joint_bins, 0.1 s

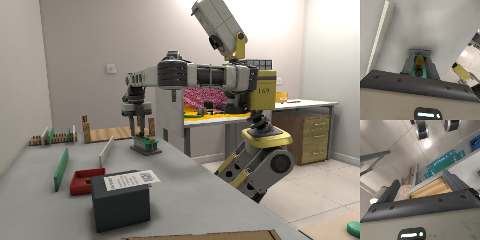R joints 100 52 -76 129 -71 103 -99, 310 -171 915, 0 0 -100, 0 100 0, 110. L joints 94 35 -95 98 -87 86 -1, 455 133 805, 0 0 -100, -89 -45 0, 29. Torso joints 259. Base. Camera 284 1124 1022, 0 -99 -17, -100 1 -2

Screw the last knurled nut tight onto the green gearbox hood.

127 128 127 129 127 127 128 255 128 128 127 128 127 126 163 67 130 128 128 128
